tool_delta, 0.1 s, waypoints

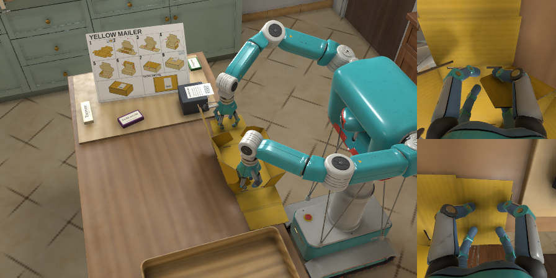R 52 1314 1313, 0 100 1, 50 -1 87, 55, tips 0 -34 123, 33 0 123, 0 34 123, -34 0 123. L 122 1293 975, 0 100 1, -52 0 -86, 33, tips 0 23 123, 24 0 123, 0 -24 123, -24 0 123. Base. Camera 1329, -1 73 68, 100 2 0

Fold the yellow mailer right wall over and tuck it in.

R499501510500500501501t500499500i500500501m500500500r495500502 L494509504499501497501t500500501i500500500m500500500r500500500 B500500500
